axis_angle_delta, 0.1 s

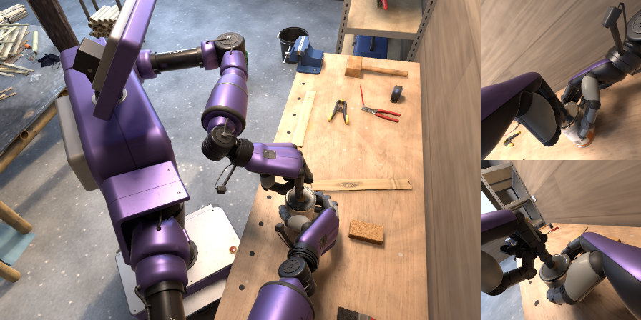R 492 -373 79, 12 85 -51, 99 -14 0, 97, tips 26 19 218, 36 142 219, 7 144 219, -22 140 213, -48 141 191. L 482 -362 141, 30 -20 -93, -80 49 -36, 0, tips 36 -77 141, 30 -84 218, 10 -76 130, -18 -71 116, -39 -68 105. Camera 98 -839 1086, 23 58 -78, 89 -46 -8

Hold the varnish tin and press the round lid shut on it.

right position: 0.0 -0.1 0.0; rotation: 0.96 0.24 -0.17 0.3; gripper: 8.2; thumb: 0.2 3.0 -0.3; index: -0.1 -1.5 -0.2; middle: 0.0 -0.9 -0.1; ring: 0.0 -0.4 -0.1; little: 0.0 0.0 0.0
left position: 0.0 0.0 -2.2; rotation: 0.86 0.51 -0.05 1.4; thumb: 0.0 -0.1 0.0; index: 0.1 0.6 -0.2; middle: 0.0 0.0 0.0; ring: 0.0 0.0 0.0; little: 0.0 0.0 0.0
